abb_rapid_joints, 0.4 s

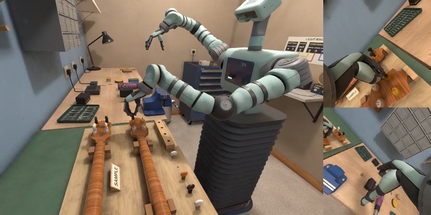R joints 149 93 -123 112 -103 77 -159, 465 -314 358, 0 0 -100, 100 0 0, 81, tips 13 -10 103, 18 89 104, 3 90 105. L joints 66 13 -28 68 50 -102 71, 644 53 109, -1 0 -100, -100 -2 1, 4, tips 13 -29 105, 20 -46 106, 5 -47 105. Torso joints 280. Base. Camera 697 663 423, -26 -87 -42, -96 27 6
T_ROB_R: MoveAbsJ [149.3,93.3,-123.1,111.7,-103.3,77.0,-159.3], vmax, fine, tool0;
T_ROB_R: g_MoveTo 80.6;
T_ROB_R: Set_thumb [12.6,-10.3,103.3];
T_ROB_R: Set_index [17.8,89.0,104.3];
T_ROB_R: Set_middle [3.4,89.6,105.3];
T_ROB_L: MoveAbsJ [66.1,13.2,-28.1,67.6,49.6,-101.8,71.3], vmax, fine, tool0;
T_ROB_L: g_MoveTo 4.3;
T_ROB_L: Set_thumb [12.6,-29.2,104.6];
T_ROB_L: Set_index [20.4,-45.6,105.5];
T_ROB_L: Set_middle [5.2,-46.6,105.3];
Set_torso [279.7];
Set_base [0.0,0.0,0.0];

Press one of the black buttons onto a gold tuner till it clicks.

T_ROB_L: MoveAbsJ [65.8,13.2,-28.2,67.9,49.5,-101.7,71.4], vmax, fine, tool0;
T_ROB_L: g_MoveTo 0.0;
T_ROB_L: Set_thumb [13.6,-42.2,100.6];
T_ROB_L: Set_index [18.4,-38.6,102.5];
T_ROB_L: Set_middle [5.2,-40.6,102.3];
Set_base [0.0,0.1,0.0];
